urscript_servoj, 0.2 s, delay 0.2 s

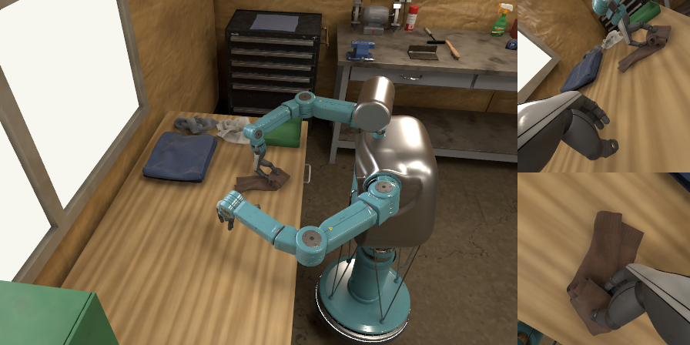R joints 101 23 -98 73 106 -91 57, 489 -115 855, -81 11 -58, 57 -8 -82, 21, tips 15 28 125, 21 65 126, 4 64 125. L joints 92 48 -76 79 99 -62 -29, 619 240 903, 0 0 -100, -57 82 0, 31, tips 15 -24 124, 21 -70 125, 4 -70 125. Torso joints 210. Base. Camera 355 1212 1979, 12 -76 -64, -99 -16 1
servoj([1.7587, 0.4096, -1.7105, 1.2786, 1.8469, -1.5880, 0.9876]) # right
rq_move(199) # right
set_thumb([0.015, 0.028, 0.125]) # right
set_index([0.021, 0.065, 0.126]) # right
set_middle([0.004, 0.064, 0.125]) # right
servoj([1.6123, 0.8424, -1.3200, 1.3824, 1.7289, -1.0860, -0.4995]) # left
rq_move(172) # left
set_thumb([0.015, -0.024, 0.124]) # left
set_index([0.021, -0.070, 0.125]) # left
set_middle([0.004, -0.070, 0.125]) # left
set_torso([0.210])
set_base([0.000, 0.000, 0.0000])

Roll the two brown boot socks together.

servoj([1.8058, 0.4669, -1.7345, 1.4592, 1.7082, -1.4753, 1.0776]) # right
rq_move(190) # right
set_thumb([0.016, 0.028, 0.124]) # right
set_index([0.021, 0.066, 0.126]) # right
set_middle([0.004, 0.067, 0.125]) # right
set_middle([0.004, -0.069, 0.125]) # left
